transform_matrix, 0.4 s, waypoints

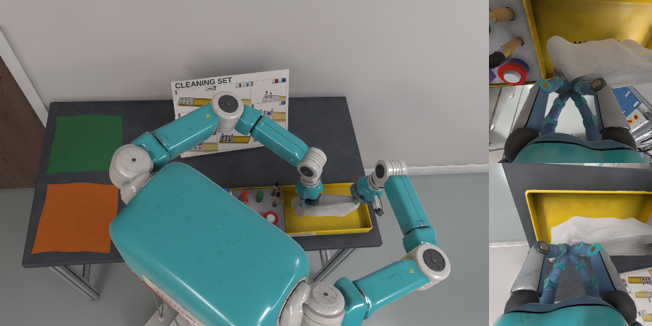R 512 -225 945, -6 13 -99, 6 99 13, 0, tips 0 -9 120, 6 0 118, 0 4 118, -7 0 119. L 397 -101 944, -3 -20 -98, 100 -6 -2, 3, tips 0 9 120, 10 0 120, 0 -8 120, -5 0 118. Base. Camera -219 -175 2167, 43 23 -87, 59 -80 8
right matrix: -0.997 0.058 -0.058 0.512 0.050 0.990 0.133 -0.225 0.065 0.129 -0.989 0.945; gripper: 0.000; thumb: 0.000 -0.009 0.120; index: 0.006 0.000 0.118; middle: 0.000 0.004 0.118; ring: -0.007 0.000 0.119
left matrix: 0.051 0.998 -0.028 0.397 0.978 -0.055 -0.203 -0.101 -0.204 -0.017 -0.979 0.944; gripper: 0.003; thumb: 0.000 0.009 0.120; index: 0.010 0.000 0.120; middle: 0.000 -0.008 0.120; ring: -0.005 0.000 0.118
base: 0.000 0.000 0.000

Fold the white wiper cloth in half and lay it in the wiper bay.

right matrix: -0.994 0.064 -0.087 0.484 0.054 0.992 0.111 -0.250 0.094 0.105 -0.990 0.945; thumb: 0.000 0.017 0.099; index: -0.026 0.000 0.086; middle: 0.000 -0.025 0.087; ring: 0.027 0.000 0.085
left matrix: 0.036 0.996 -0.085 0.368 0.968 -0.056 -0.245 -0.125 -0.249 -0.073 -0.966 0.944; gripper: 0.000; thumb: 0.000 -0.005 0.110; index: -0.015 0.000 0.104; middle: 0.000 0.014 0.103; ring: 0.014 0.000 0.104
